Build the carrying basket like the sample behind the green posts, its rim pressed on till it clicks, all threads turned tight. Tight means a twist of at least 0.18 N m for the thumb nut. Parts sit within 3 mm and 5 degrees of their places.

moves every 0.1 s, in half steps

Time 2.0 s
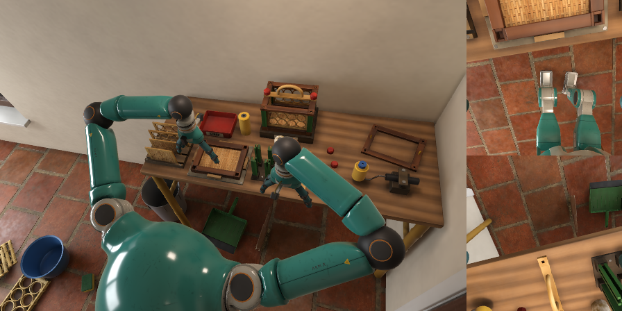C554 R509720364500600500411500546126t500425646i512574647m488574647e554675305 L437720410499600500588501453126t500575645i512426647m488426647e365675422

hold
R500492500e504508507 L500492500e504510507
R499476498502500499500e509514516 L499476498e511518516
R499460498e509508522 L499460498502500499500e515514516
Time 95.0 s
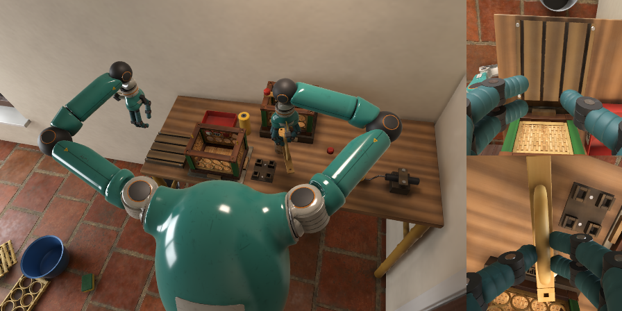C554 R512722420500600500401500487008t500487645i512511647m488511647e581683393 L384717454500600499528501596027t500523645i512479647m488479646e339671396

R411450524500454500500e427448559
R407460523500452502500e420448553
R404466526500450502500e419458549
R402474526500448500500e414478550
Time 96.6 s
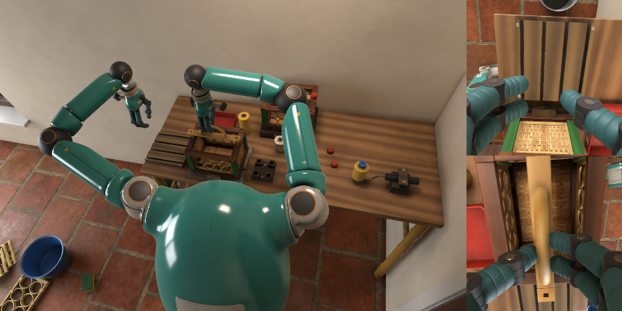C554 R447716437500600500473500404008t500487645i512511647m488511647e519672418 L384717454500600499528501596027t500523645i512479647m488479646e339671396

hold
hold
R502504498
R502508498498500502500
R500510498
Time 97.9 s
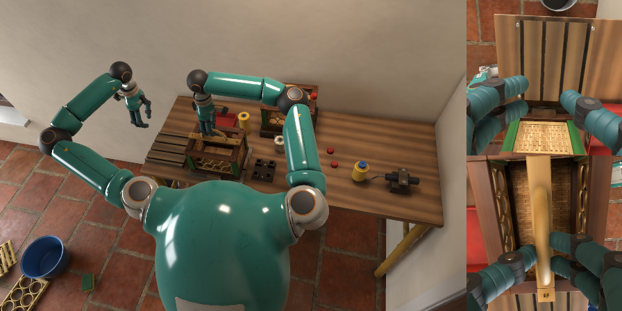C554 R448721436499600499473499404008t500487645i512511647m488511647e520675419 L384717453500600499528501596027t500523645i512479647m488479646e339671396

R500510500
R500508500
R500506500
hold
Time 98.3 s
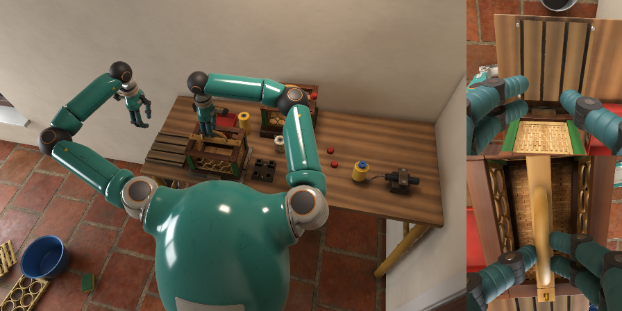C554 R448723436499600499473499404008t500487645i512511647m488511647e520676419 L384717453500600499528501596027t500523645i512479647m488479646e339671396

hold
Rt500506498i500494498m500495498
R500500500t500502499i500498499m500498499
Rt500499500i500501500m500501500
Rt500498500i500502500m500502500
R500498500t500497500i500503500m500503500
R500494500t500496500i500504500m500504500
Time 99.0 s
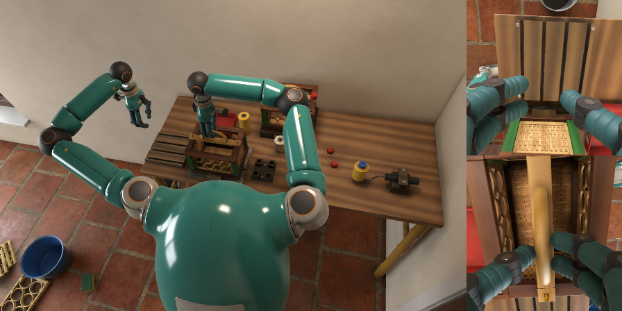C554 R448723436499600499473499404014t500483646i512514647m488514647e520676419 L384717453500600499528501596027t500523645i512479647m488479646e339671396

R504474501t500489500i500513500m500512500
R514458500500502500500t500489500i500513500m500513500
R549454500500510500500
R585462500500516500500t500497500e577476489
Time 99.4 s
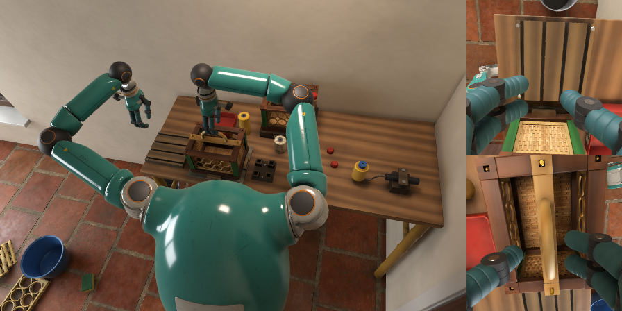C554 R455714436499600499469499405037t500472646i512526647m488526647e524673418 L384717453500600499528501596027t500523645i512479647m488479646e339671396

R605474501500520500500e598480482
R611484501500520500500e602474473
R613494501498522498500e601482466
R613496501498522498500e597494464
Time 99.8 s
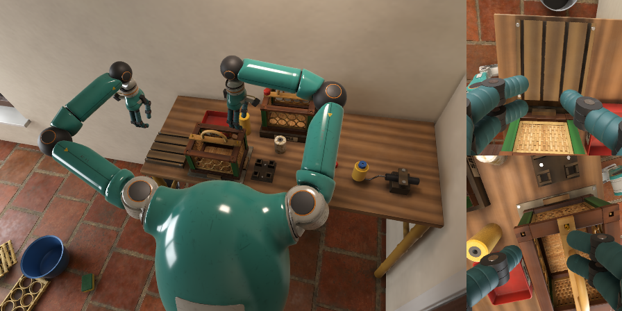C554 R479711437499600500454499411038t500472646i512527647m488527647e546668413 L384717453500600500528500596027t500523645i512479647m488479646e339671396

R613502501500522500500e592504461
R613510501498522500500e590512456
R611508501500520498500e583508451
R611518501500520498500e580514449
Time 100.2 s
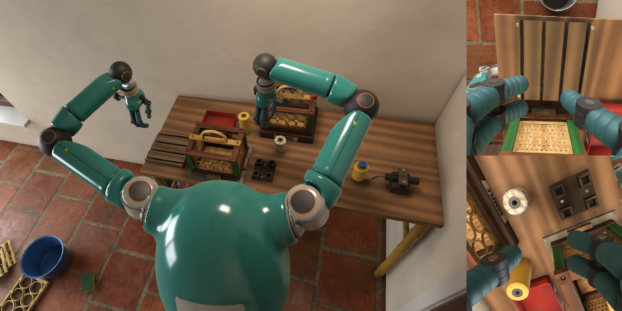C554 R503713437499600500441500420038t500472646i512527647m488527647e566670403 L384718453500600499528501596027t500523645i512479647m488479646e339671396

R611524501500520498500e576514444
R609528500500522500500
R608534500500522500500
R605540501498520498500 L500502500
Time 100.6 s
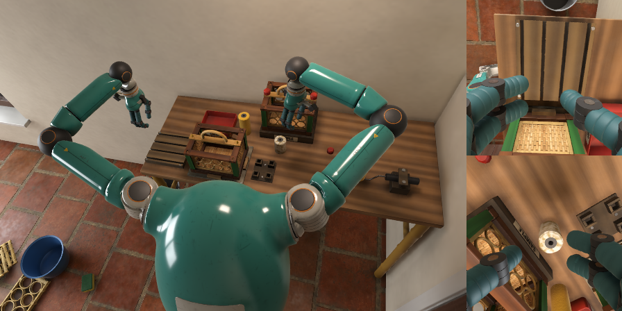C554 R527720438499600500428499430038t500472646i512527647m488527647e581673390 L384717453500600499528501596027t500523645i512479647m488479646e339671396

R603544501498518498500
R599552500500518498500
R595562502500518498500
R589570501500518498500
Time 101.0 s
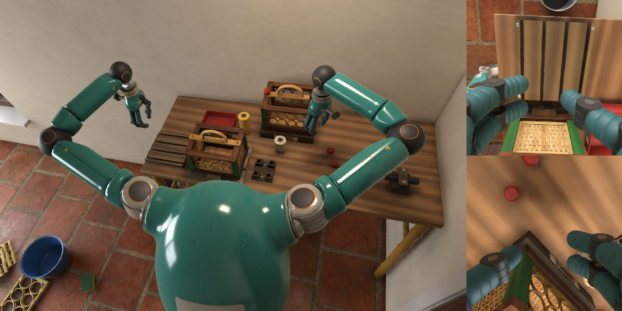C554 R548732438500600499420500440038t500472646i512527647m488527647e590678378 L384717453500600499528501596027t500523645i512479647m488479646e339671396

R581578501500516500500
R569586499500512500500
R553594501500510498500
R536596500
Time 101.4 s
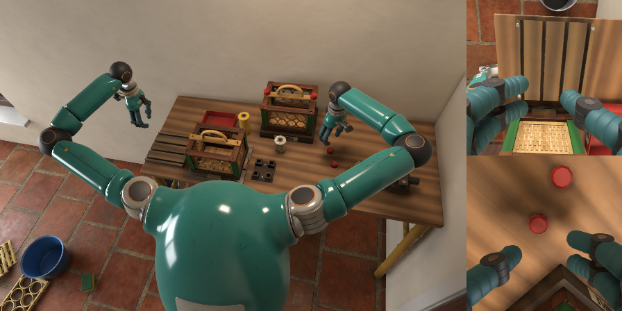C554 R561751438500600499415500448038t500472646i512527647m488527647e595684372 L384717453500600499528501596027t500523645i512479647m488479646e339671396

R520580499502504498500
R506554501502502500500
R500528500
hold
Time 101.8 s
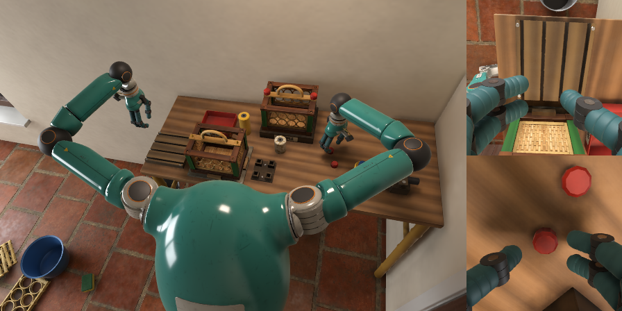C554 R563761438500600500414500449038t500472646i512527647m488527647e595688372 L384717453500600499528501596027t500523645i512479647m488479646e339671396

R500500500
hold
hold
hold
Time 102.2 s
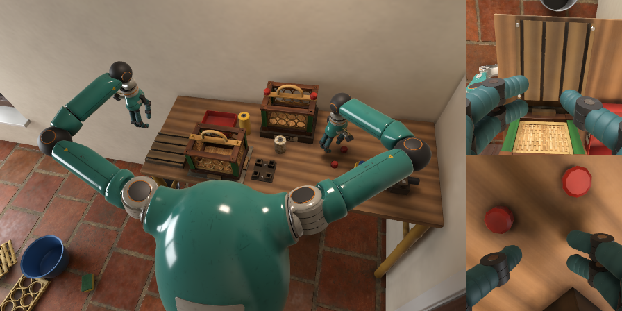C554 R563761438500600500414500449038t500472646i512527647m488527647e595688372 L384718453500600499528501596027t500523645i512479647m488479646e339671396

R514500502500508500500
R530500503500516500500
R544500503500526500500e504492488
R552500505500530500500e504492488
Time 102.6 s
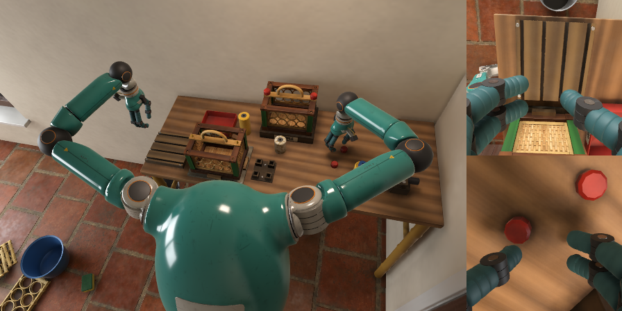C554 R570761439500600500408500461038t500472646i512527647m488527647e596688370 L384717453500600499528501596027t500523645i512479647m488479646e339670396

R546500506500526500500e504496490
R532500503500520500500e503500492
R518498503e500498498
hold
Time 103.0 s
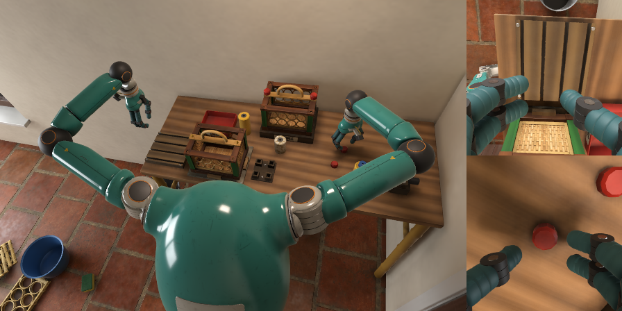C554 R576761440500600500404500473038t500472646i512527647m488527647e596687369 L384717453500600500528500596027t500523645i512479647m488479646e339671396

hold
hold
R500518500t500505500i500495500m500495500
R500534498i500494500
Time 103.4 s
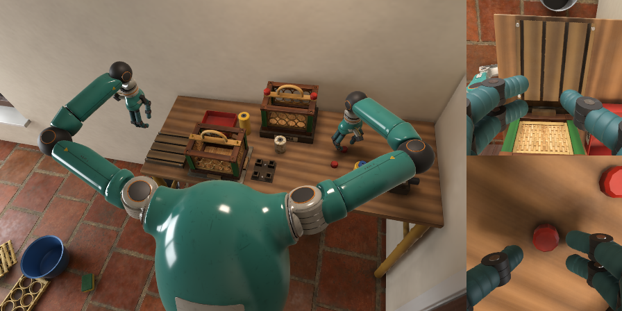C554 R576764440500600500404500472034t500474646i512525647m488525647e596687369 L384718453500600499528501596027t500523645i512479647m488479646e339670396

R500542498t500506500i500494500m500494500
R502538500t500506500i500494500m500494500
R502522500t500506500i500494500m500494500
R500508500t500506500i500494500m500494500
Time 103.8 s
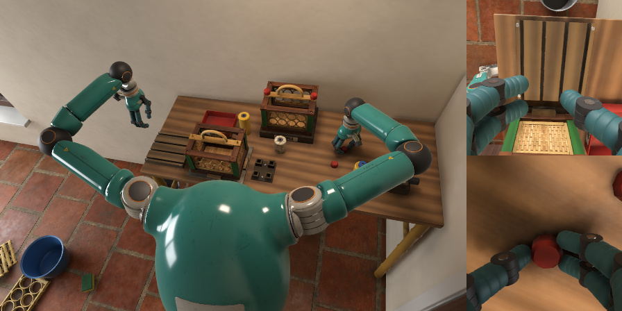C554 R576770440500600500404500472021t500481646i512518647m488519647e596690370 L384718454500600499528501596027t500523645i512479647m488479646e339671396

Rt500501500i500494500m500499500
Rt500504499i500497499m500497499
Rt500508496i500495497m500494497
Rt500513495i500492496m500491497
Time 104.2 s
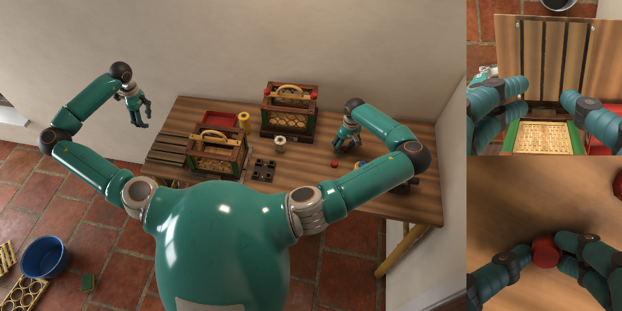C554 R576770440500600500404500472019t500482645i512517647m488518647e596690370 L384718453500600499528501596027t500523645i512479647m488479646e339671396

hold
Rt500511496
Rm500491497
hold
hold
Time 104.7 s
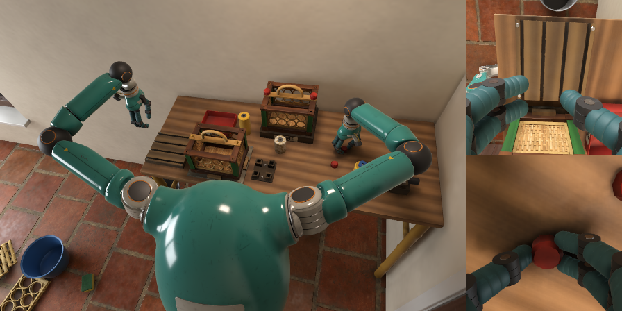C554 R576770440500600500404500472018t500482645i512517647m488518647e596691370 L384718453500600499528501596027t500523645i512479647m488479646e339671396

R500486500
R500468500
R494442499
R486420500500498500500
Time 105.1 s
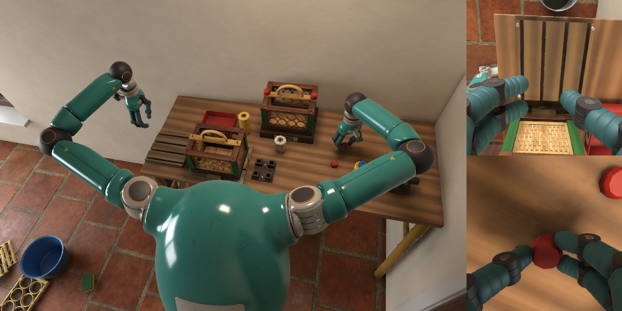C554 R575761440500600500404500472018t500482645i512517647m488518647e596688369 L384718454500600499528501596027t500523645i512479647m488479646e339671396

R469406501500494500500
R453404500500492500500
R439408502500490500500e489470514
R429416502500486500500e485474526
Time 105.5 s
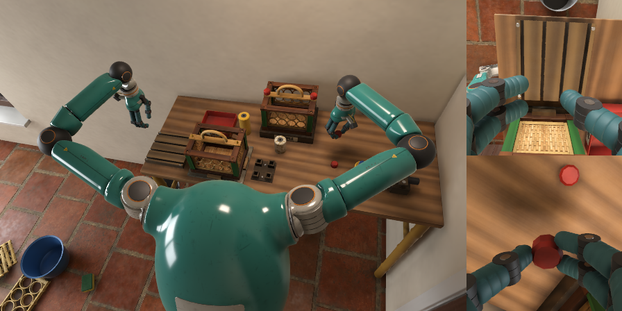C554 R565741440500600501406501466018t500482645i512517647m488518647e595682370 L384717453500600500528501596027t500523645i512479647m488479646e339670396

R416424504500484500500e482478537
R408438503498482500500e478488545
R404438504500482500500e471484550
R402446504500482502500e467484553
